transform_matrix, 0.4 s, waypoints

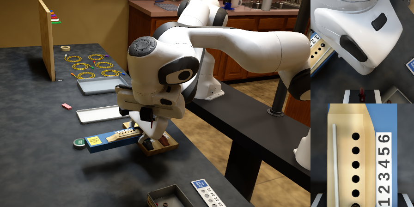R 737 47 95, 48 -4 -88, -8 -100 0, 60. L 746 147 218, -35 -25 -90, -64 77 3, 5. Camera 1243 836 693, -53 -72 -45, -83 56 8
right matrix: 0.874 -0.075 0.479 0.737 -0.066 -0.997 -0.036 0.047 0.481 0.000 -0.877 0.095; gripper: 0.060
left matrix: -0.687 -0.638 -0.348 0.746 -0.588 0.769 -0.251 0.147 0.428 0.032 -0.903 0.218; gripper: 0.005

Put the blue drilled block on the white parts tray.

right matrix: 0.820 0.367 0.440 0.671 0.323 -0.930 0.174 0.019 0.473 0.000 -0.881 0.115; gripper: 0.055
left matrix: -0.684 -0.643 -0.344 0.715 -0.589 0.765 -0.260 0.084 0.431 0.025 -0.902 0.218; gripper: 0.000
